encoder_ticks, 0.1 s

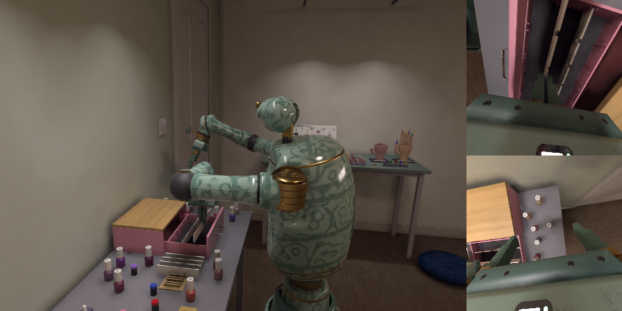R joints 94 58 -59 105 118 -119 -102, 558 -316 267, 38 4 -92, 9 -100 -1, 110. L joints 101 6 -99 96 119 -97 31, 431 -42 92, 0 -1 -100, 100 1 0, 3. Torso joints 252. Base. Camera 97 1113 661, 17 -96 -23, -98 -18 1
3117,2713,1371,3248,3395,695,887,110,3201,2114,925,3145,3397,942,2396,3,252,0,0,2048

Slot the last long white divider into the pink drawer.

3117,2713,1371,3248,3395,695,887,110,3187,2113,919,3140,3378,950,2392,0,252,0,0,2048
